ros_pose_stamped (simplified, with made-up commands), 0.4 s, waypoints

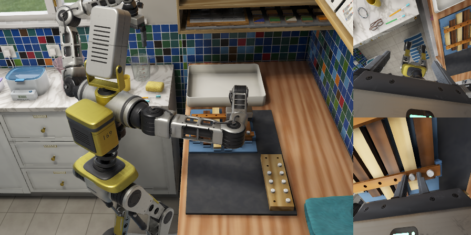R 423 -376 65, 1 0 -100, 57 -82 0, 25. L 322 111 427, 0 0 -100, 0 -100 0, 110. Base. Camera -727 -1005 1132, 61 52 -60, 62 -78 -6
right_pose: {position: {x: 0.4233, y: -0.3757, z: 0.0649}, orientation: {x: 0.955, y: 0.296, z: 0.005, w: 0.000}}
right_gripper: {position: 0.0249}
left_pose: {position: {x: 0.3224, y: 0.1114, z: 0.4272}, orientation: {x: -1.000, y: 0.000, z: 0.000, w: 0.000}}
left_gripper: {position: 0.1100}
base: {forward: 0.0000, left: 0.0000, turn_left: 0.000}

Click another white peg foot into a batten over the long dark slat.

right_pose: {position: {x: 0.4228, y: -0.3786, z: 0.0819}, orientation: {x: 0.954, y: 0.301, z: 0.000, w: 0.001}}
right_gripper: {position: 0.0300}
left_pose: {position: {x: 0.3231, y: 0.1107, z: 0.4268}, orientation: {x: -1.000, y: 0.000, z: 0.000, w: 0.000}}
base: {forward: -0.0004, left: -0.0001, turn_left: 0.000}
